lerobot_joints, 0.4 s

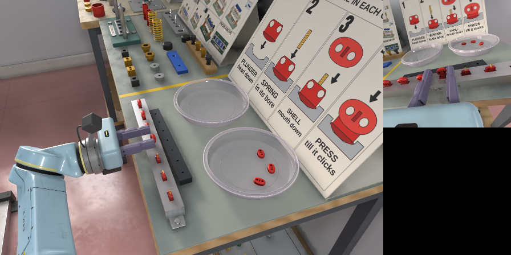R joints 47 106 65 138 10 -117 133, 541 67 43, 100 1 1, 1 -100 0, 29. Torso joints 497. Base. Camera 499 -358 445, 22 72 -66, 95 -31 -2
{"j1.pos": 47.1, "j2.pos": 106.2, "j3.pos": 65.0, "j4.pos": 138.3, "j5.pos": 9.8, "j6.pos": -117.0, "j7.pos": 132.8, "grip.pos": 41, "t1.pos": 496.6, "forward.pos": 0.0, "left.pos": 0.0, "turn_left.pos": 0.0}

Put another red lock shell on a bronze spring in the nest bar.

{"j1.pos": 47.1, "j2.pos": 106.2, "j3.pos": 65.0, "j4.pos": 138.3, "j5.pos": 9.8, "j6.pos": -117.0, "j7.pos": 132.8, "grip.pos": 50, "t1.pos": 496.6, "forward.pos": 0.0, "left.pos": -0.2, "turn_left.pos": 0.0}
